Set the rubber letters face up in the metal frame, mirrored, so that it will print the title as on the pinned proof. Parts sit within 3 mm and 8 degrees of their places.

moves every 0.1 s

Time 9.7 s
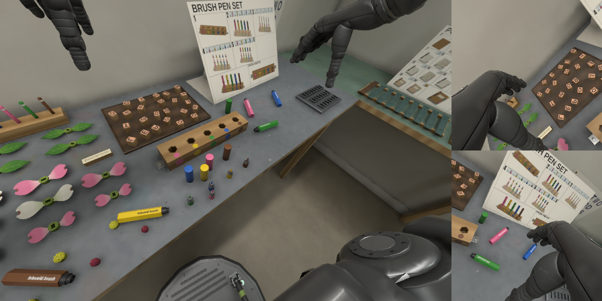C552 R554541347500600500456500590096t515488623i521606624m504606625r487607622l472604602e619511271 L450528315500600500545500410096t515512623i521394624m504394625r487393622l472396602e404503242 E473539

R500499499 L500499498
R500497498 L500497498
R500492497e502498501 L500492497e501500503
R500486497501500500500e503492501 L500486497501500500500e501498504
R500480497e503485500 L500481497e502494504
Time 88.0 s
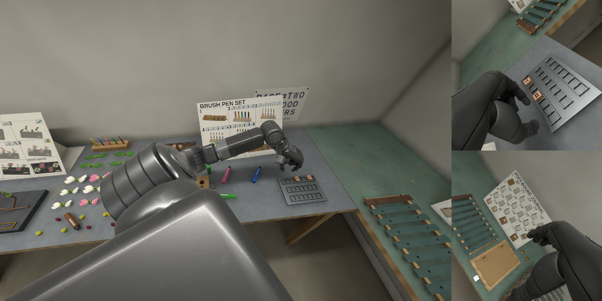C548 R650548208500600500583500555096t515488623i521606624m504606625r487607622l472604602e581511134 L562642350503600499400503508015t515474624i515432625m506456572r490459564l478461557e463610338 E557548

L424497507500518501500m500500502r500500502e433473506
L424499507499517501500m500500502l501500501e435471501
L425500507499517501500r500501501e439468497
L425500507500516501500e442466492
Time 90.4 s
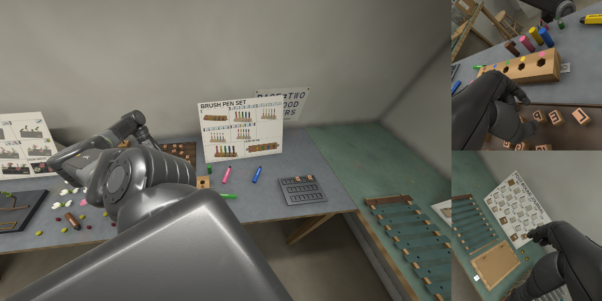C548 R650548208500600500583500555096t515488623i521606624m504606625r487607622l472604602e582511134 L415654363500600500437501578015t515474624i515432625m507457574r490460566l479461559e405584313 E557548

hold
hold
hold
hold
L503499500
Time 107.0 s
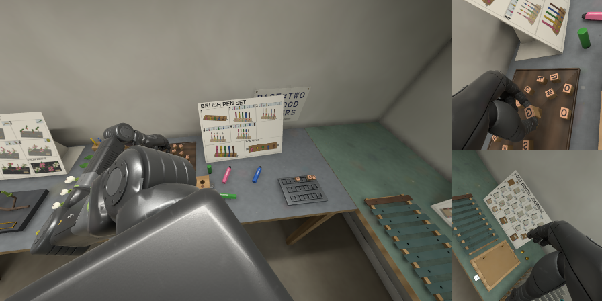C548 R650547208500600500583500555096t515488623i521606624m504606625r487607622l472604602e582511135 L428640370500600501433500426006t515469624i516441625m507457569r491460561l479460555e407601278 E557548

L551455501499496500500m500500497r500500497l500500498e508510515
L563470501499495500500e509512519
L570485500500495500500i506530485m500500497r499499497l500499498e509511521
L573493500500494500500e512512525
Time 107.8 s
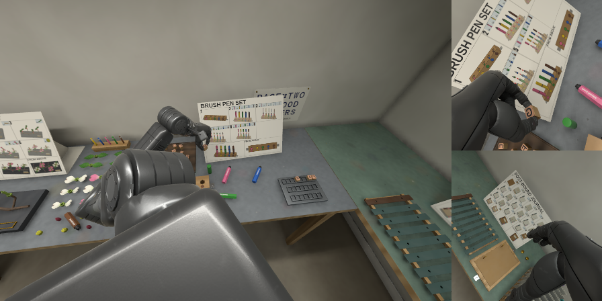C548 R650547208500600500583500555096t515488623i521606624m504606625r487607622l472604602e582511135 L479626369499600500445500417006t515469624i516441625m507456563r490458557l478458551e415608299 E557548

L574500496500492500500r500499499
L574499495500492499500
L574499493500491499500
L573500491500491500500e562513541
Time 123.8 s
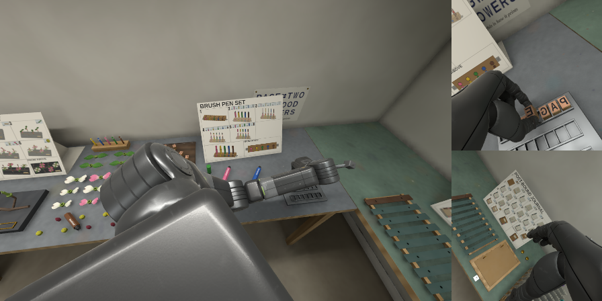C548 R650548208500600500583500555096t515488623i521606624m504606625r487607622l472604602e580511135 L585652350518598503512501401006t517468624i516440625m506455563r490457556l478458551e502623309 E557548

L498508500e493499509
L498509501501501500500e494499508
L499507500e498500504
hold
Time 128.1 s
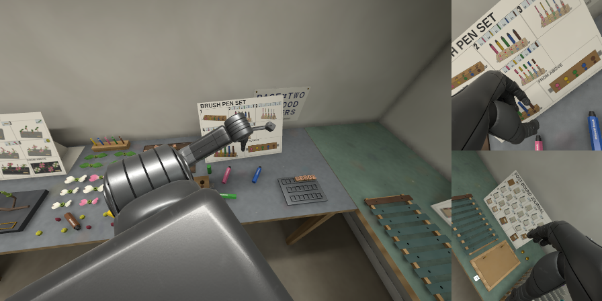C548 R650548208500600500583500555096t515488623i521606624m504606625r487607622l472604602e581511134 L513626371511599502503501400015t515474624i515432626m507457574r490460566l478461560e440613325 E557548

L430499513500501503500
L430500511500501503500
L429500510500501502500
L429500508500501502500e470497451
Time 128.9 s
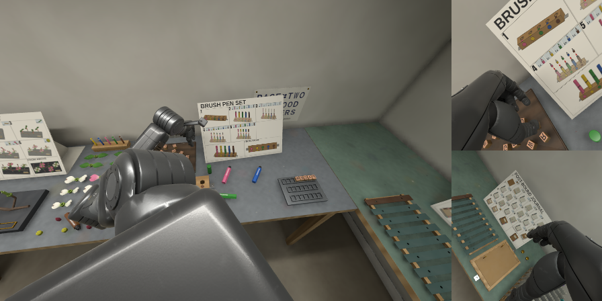C548 R650547208500600500583500555096t515488623i521606624m504606625r487607622l472604602e581511134 L458626377507600501499501400015t515474624i515432626m507457574r490460566l478461560e412606292 E557548

L429500499500501502500
L429500498500501502500
L429500498500501502500e494493475
L430502497500501502500e503504483
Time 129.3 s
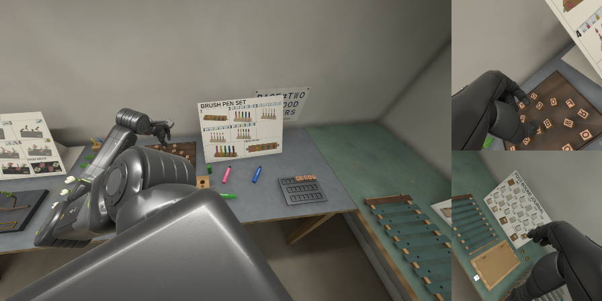C548 R650548208500600500583500555096t515488623i521606624m504606625r487607622l472604602e582511135 L430626376505600501498501400015t515474624i515432626m507457574r490460566l478461560e407601280 E557548

L432507497500501502500e504505488
L437521497499501502500e502501490
L443534498500501503500
L457548499500501503500
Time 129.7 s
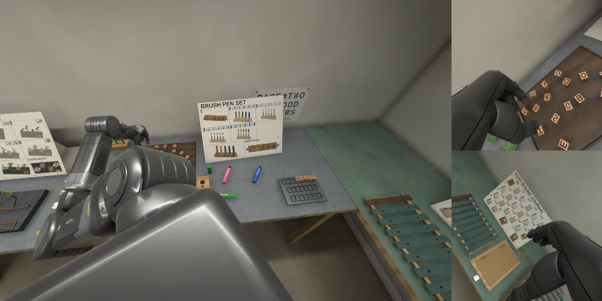C548 R650548208500600500583500555096t515488623i521606624m504606625r487607622l472604602e582511135 L405633375503600500496500400015t515474624i515432626m507457574r490460566l478461560e408602276 E557548

L473554499
L488548500500501502500
L496536500
L501519501
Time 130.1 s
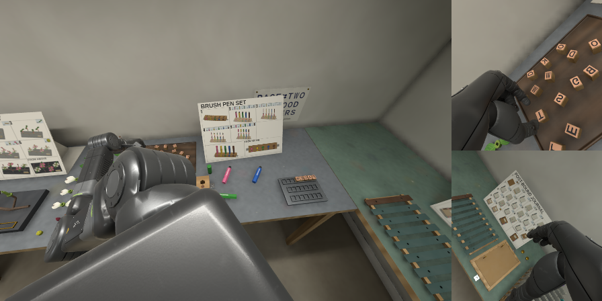C548 R650548208500600500583500555096t515488623i521606624m504606625r487607622l472604602e582511135 L397652374501600500495500400015t515474624i515432626m507457574r490460566l478461560e411607276 E557548

L502507500
hold
hold
hold
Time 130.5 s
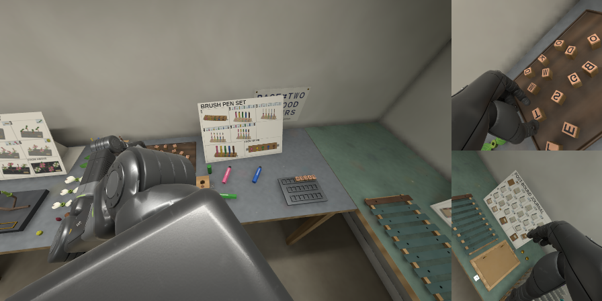C548 R650548208500600500583500555096t515488623i521606624m504606625r487607622l472604602e582511135 L397654374500600500495500400015t515474624i515432626m507457574r490460566l478461560e412607275 E557548

hold
hold
L502499501
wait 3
L500505502
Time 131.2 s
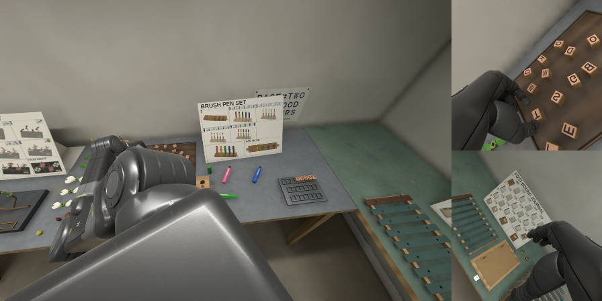C548 R650548208500600500583500555096t515488623i521606624m504606625r487607622l472604602e582511135 L397654374500600500495500400015t515474624i515432626m507457574r490460566l478461560e412607275 E557548

L500511503
L500515503
L500515502
L500513501
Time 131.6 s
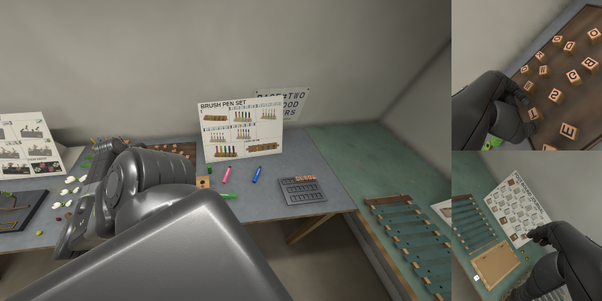C548 R650548208500600500583500555096t515488623i521606624m504606625r487607622l472604602e582511135 L397659375500600500495500400015t515474624i515432626m507457574r490460566l478461560e413609277 E557548

L501509500
L501504500500499500500
hold
hold
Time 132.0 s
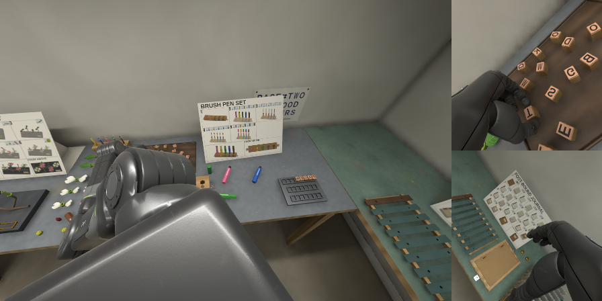C548 R650548208500600500583500555096t515488623i521606624m504606625r487607622l472604602e582511135 L397661375500600500496500400015t515474624i515432626m507457574r490460566l478461560e414610277 E557548

hold
Lt500496500i500506500
L501499500500501500500
Lt500496500i500507500
Lt500496500i501507500
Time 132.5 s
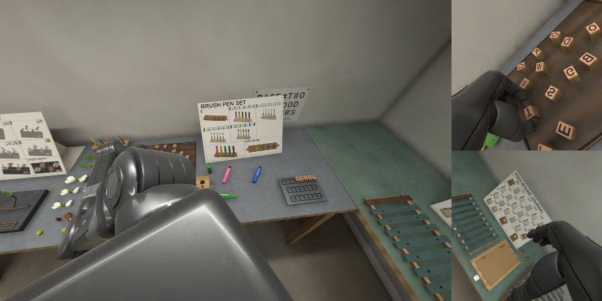C548 R650548208500600500583500555096t515488623i521606624m504606625r487607622l472604602e582511135 L397661375500600500495500400009t515470624i515438626m507457574r490460566l478461560e414610277 E557548

L500500501500501500500t500499500i500503499
L500498501t501487496i502514495m500500499r500500499l501500499
L501489500500500501500t503475490i505524489m500500497r500500497l501500497
L503476500t504467485i506531484
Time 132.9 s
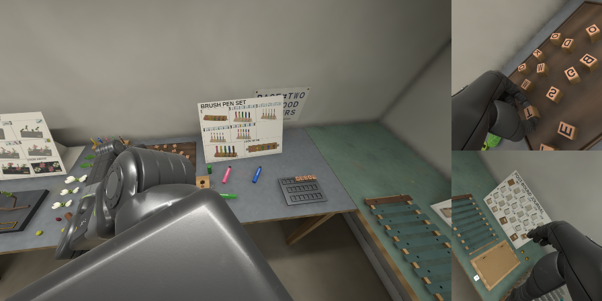C548 R650548208500600500583500555096t515488623i521606624m504606625r487607622l472604602e582511135 L397659375500600500494500400006t515469624i515440625m507457572r490460564l479461558e413609277 E557548

L512461500500502500500m500500497r500500497l501500497
L525454500500506500500i506531484m500500497r500500497l501499497
L544460499500511500500i506532484m500500497
L560473498499513500500m500500497r500500497l500500498
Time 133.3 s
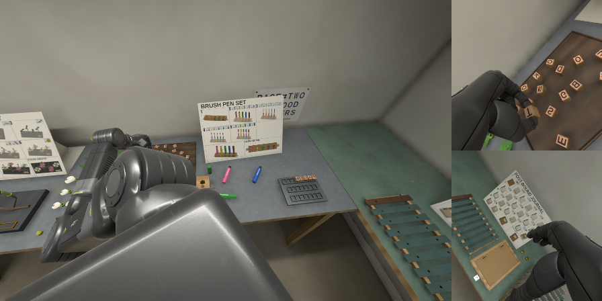C548 R650548208500600500583500555096t515488623i521606624m504606625r487607622l472604602e582511135 L408644375500600501485501401005t515468624i516440625m507456568r490460561l479460555e410605275 E557548

L569487497499515499500m500500497l500500498
L572494498499516499500m500500497r500499497l500500498e507509505
L572499497500518500500
L572500498500520500500m500500497r499499498l500499499
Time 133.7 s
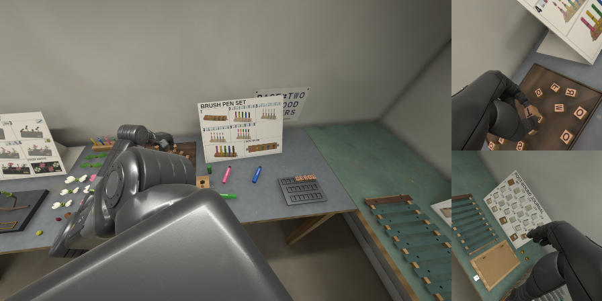C548 R650548208500600500583500555096t515488623i521606624m504606625r487607622l472604602e582511135 L436641373499600500464500407005t515468624i516440625m507456565r491459558l479460552e412608277 E557548

L572500497500522500500
L572499497500523499500
L571499496500524499500m500499499r500499499l500499499
L572499495500526499500
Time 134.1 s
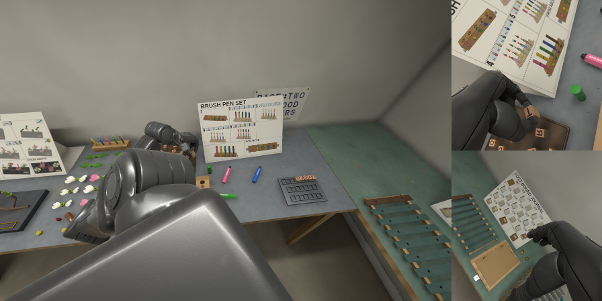C548 R650548208500600500583500555096t515488623i521606624m504606625r487607622l472604602e582511135 L463641372500600501437500423005t515468624i516440625m507456563r490458556l478459551e414609285 E557548

L572499493500527500500
L572499492499528500500
L571500490499530500500
L571500490500532499500
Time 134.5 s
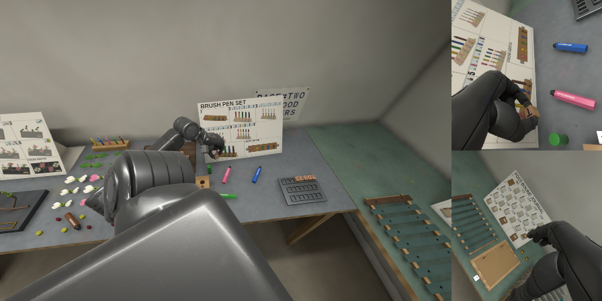C548 R650548208500600500583500555096t515488623i521606624m504606625r487607622l472604602e581511135 L491641368499600500412499452006t515468624i516440625m507455563r490458556l478459551e417609302 E557548

L570500488500534499500e524498551
L570499488500535499500e531497553
L570499486500536499500e538495554
L568499486500537499500e545495551
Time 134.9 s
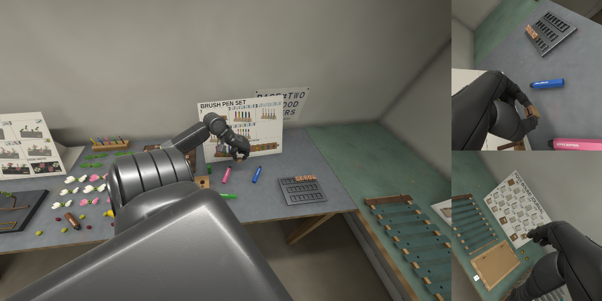C548 R650547208500600500583500555096t515488623i521606624m504606625r487607622l472604602e581511134 L514641364499600501400499492006t515468624i516440625m507455563r490458556l478459551e428608322 E557548

L565499486500537499500e553497545
L563499486499537499500e561500538
L561499485499537499500e567502529
L560499485499537499500e573503522
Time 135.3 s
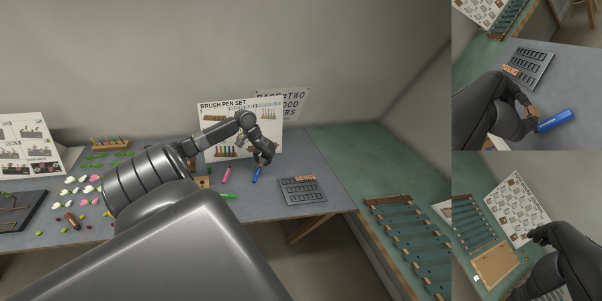C548 R650548208500600500583500555096t515488623i521606624m504606625r487607622l472604602e581511134 L541642357499600500411499546006t515468624i516440625m507455563r490458556l478459551e450607337 E557548

L559499485500537499500
L556500485500537499500
L554503485500537499500
L551506486500537499500
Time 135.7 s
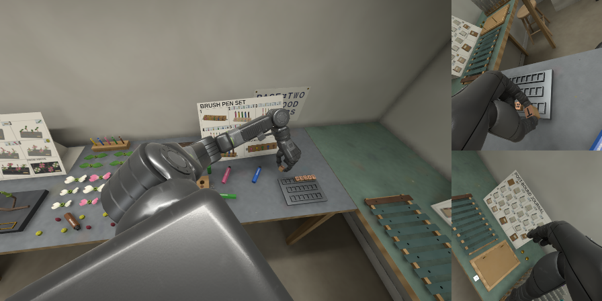C548 R650548208500600500583500555096t515488623i521606624m504606625r487607622l472604602e581511134 L562643352500600500444500583006t515468624i516440625m507455563r490458556l478459551e480606342 E557548

L545513488500536499500
L538519490500534499500
L523521494500527499500
L511519497501519499500
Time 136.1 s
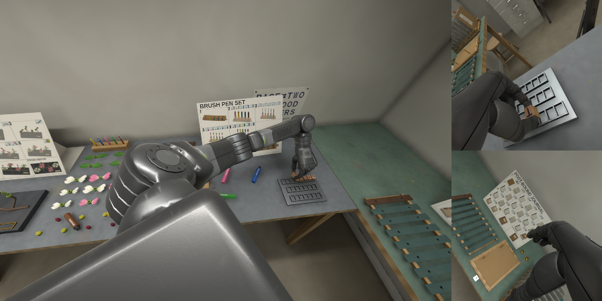C548 R650548208500600500583500555096t515488623i521606624m504606625r487607622l472604602e580511134 L575650348501600499482501598006t515468624i516440625m507455563r490458556l478459551e505598339 E557548

L502512500501510499500
hold
hold
hold
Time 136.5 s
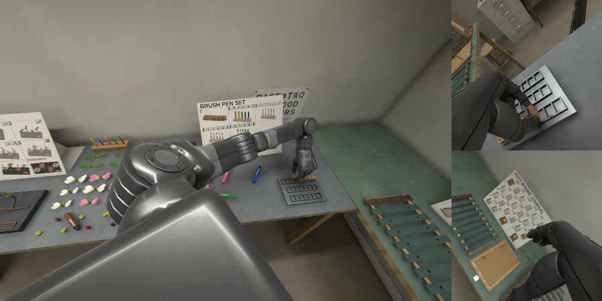C548 R650548208500600500583500555096t515488623i521606624m504606625r487607622l472604602e580511134 L576652348501600500488500599006t515468624i516440625m507455563r490458556l478459551e510596338 E557548

hold
hold
hold
L497499499
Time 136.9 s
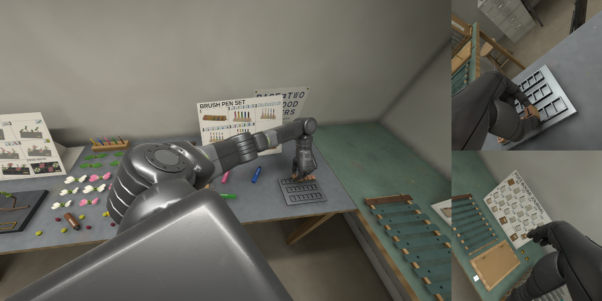C548 R650548208500600500583500555096t515488623i521606624m504606625r487607622l472604602e580511134 L576652348501600500488500599006t515468624i516440625m507455563r490458556l478459551e509596338 E557548

hold
hold
hold
hold
L499501500499500500500t505469487r500499499
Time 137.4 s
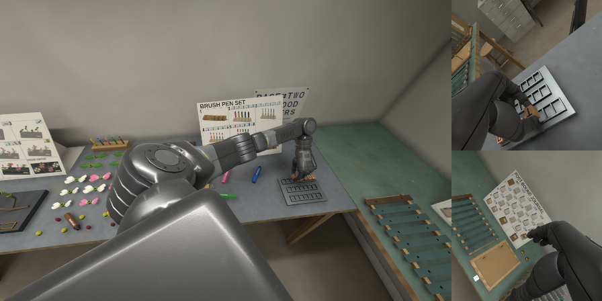C548 R650548208500600500583500555096t515488623i521606624m504606625r487607622l472604602e581511134 L575652348501600500488500599006t515468624i516440625m507455563r490458556l478459551e509597338 E557548

L498504500498501499500
L498507500
L498509501499500499500
L499506501
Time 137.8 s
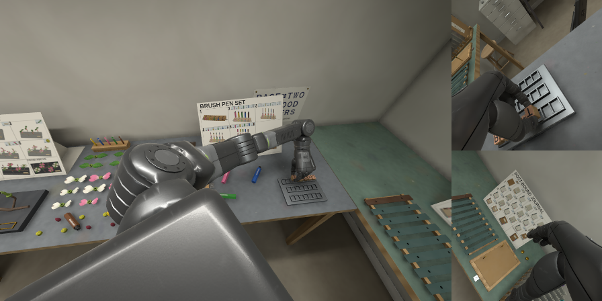C548 R650548208500600500583500555096t515488623i521606624m504606625r487607622l472604602e580511134 L575655348502600498489502599006t516468624i516440625m507455563r490457556l478458551e510597337 E557548

hold
L499499500
hold
hold
L499500500
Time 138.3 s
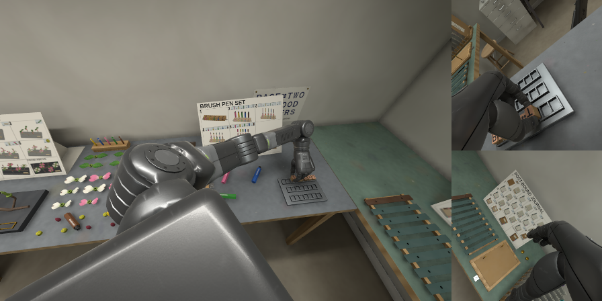C548 R650548208500600500583500555096t515488623i521606624m504606625r487607622l472604602e580511134 L575655348502600498488502599006t516468624i516440625m507455563r490457556l478458551e510597337 E557548

L499501500
L499503500500501500500
L499504500
L499505500
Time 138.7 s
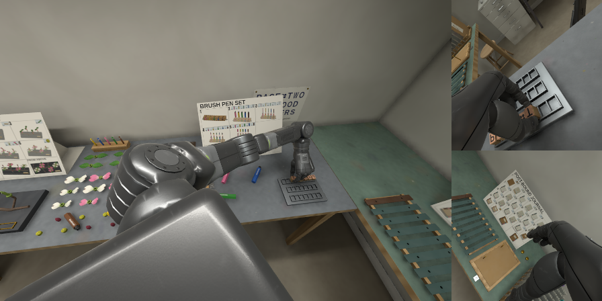C548 R650548208500600500583500555096t515488623i521606624m504606625r487607622l472604602e580511134 L575657348502600498489502599006t516468624i516440625m507455563r490457556l478458551e511597337 E557548

L499505500
L499505500
hold
hold
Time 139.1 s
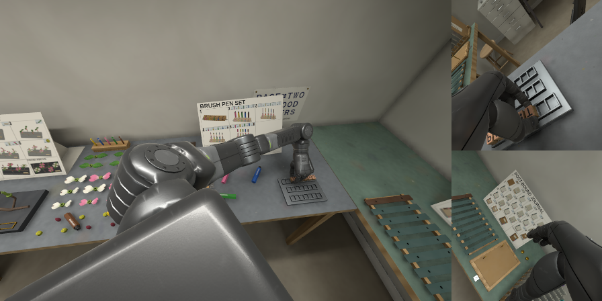C548 R650548208500600500583500555096t515488623i521606624m504606625r487607622l472604602e581511134 L575659348502600498489502599006t516468624i516440625m507455563r490457556l478458551e512597336 E557548

L498500500t504470488i506530485
Lt501485495i502515494
L499500500500499500500t501500500i501500500
L499500500t500501500i500499500
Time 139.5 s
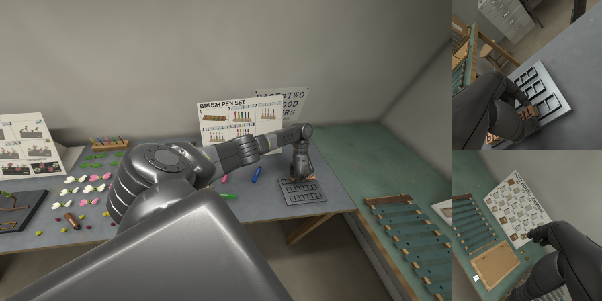C548 R650548208500600500583500555096t515488623i521606624m504606625r487607622l472604602e580511134 L575659348502600498489502599008t516470624i516438626m507455563r490457556l478458551e511597336 E557548

Lt500501500i500499500
L498499500500499500500t500501500i500498500
Lt500503500i500497500
L499498500t500505500i500494500m500500502r500501502l501502502
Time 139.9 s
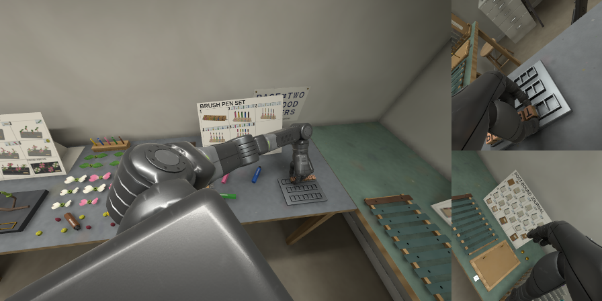C548 R650548208500600500583500555096t515488623i521606624m504606625r487607622l472604602e580511134 L575659348502600498488502599012t516472624i516436626m507455563r490457556l478459551e511598336 E557548

L499496500500499499500t499503500i499496500m500502507r500502506l500502505
L499487500m500502508r500501504l500501504
L495476501500499500500m499501507r500501506l500501503
L482463504500495500500m499499504r500501505l500500502
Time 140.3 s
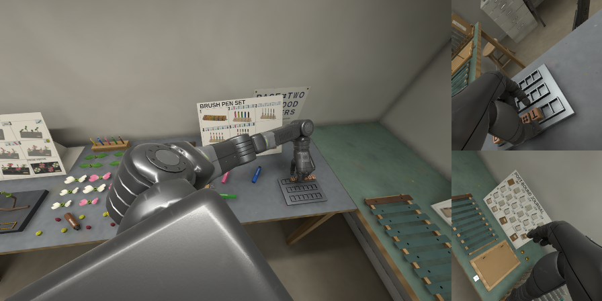C548 R650548208500600500583500555096t515488623i521606624m504606625r487607622l472604602e580511134 L574653348502600498486502599015t515475624i515432626m506457571r490459562l478461556e508598338 E557548

L463459507500491500500m499499503r500501505
L444467511500488500500r500500502l501500502
L432479513499487501500m500500502r500500501
L425491514499486501500l500500502
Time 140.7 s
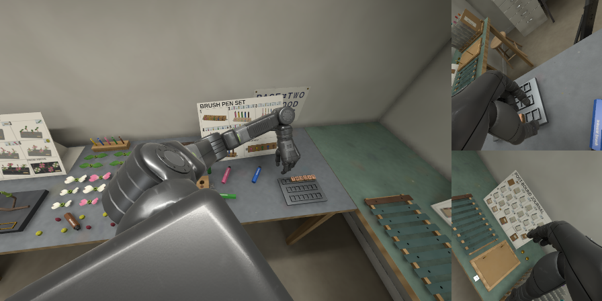C548 R650548208500600500583500555096t515488623i521606624m504606625r487607622l472604602e580512134 L557642351502600499473501596016t515475624i515432626m506457573r490460566l479461558e485603344 E557548

L425497514499487501500l500500502
L424500514500488501500
L425500514500489501500
L425500514500490501500
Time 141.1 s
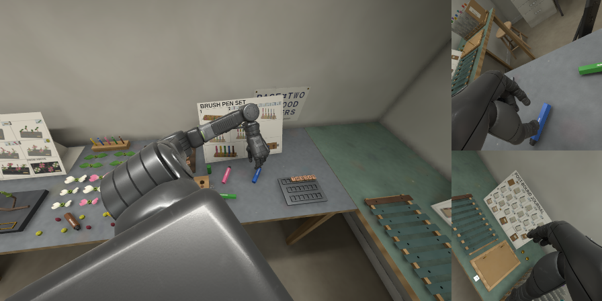C548 R650548208500600500583500555096t515488623i521606624m504606625r487607622l472604602e581511134 L525641357502600500456501590015t515475624i515432626m506457574r490460566l479461560e455601344 E557548

L426500514499490501500
L427499513499491501500
L426499513500491501500
L427500513500492501500
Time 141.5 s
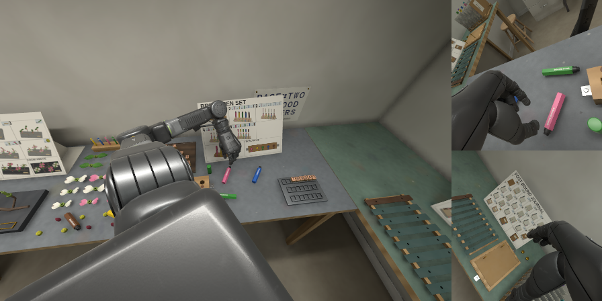C548 R650548208500600500583500555096t515488623i521606624m504606625r487607622l472604602e581511134 L497641362502600500445501583015t515475624i515432626m506457574r490460566l479461560e430591339 E557548

L426501514500493501500
L426501514499494502500
L426501514500494502500
L426503513500494502500
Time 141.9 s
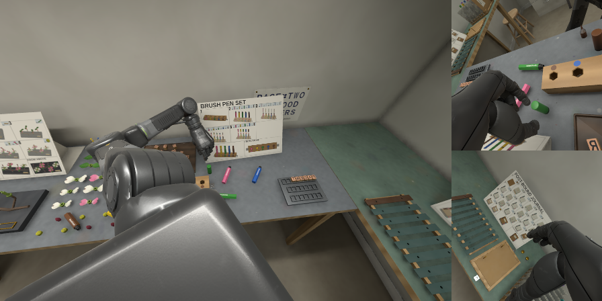C548 R650547208500600500583500555096t515488623i521606624m504606625r487607622l472604602e581512134 L468641368502600501438501578015t515475624i515432626m506457574r490460566l479461560e416588328 E557548

L427506513500495501500
L432515512499496501500
L440524511499496501500
L459530506
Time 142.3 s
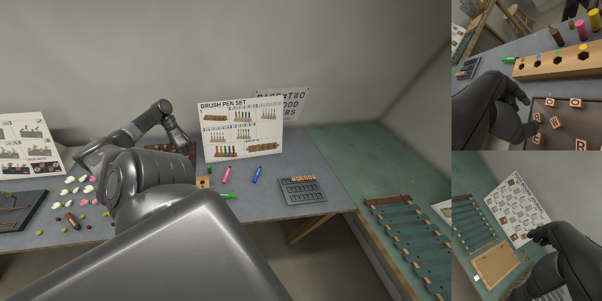C548 R650547208500600500583500555096t515488623i521606624m504606625r487607622l472604602e582512134 L443647373502600500433501574015t515475624i515432626m506457574r490460566l479461560e411588322 E557548

L478529503500498502500
L494519500
hold
hold
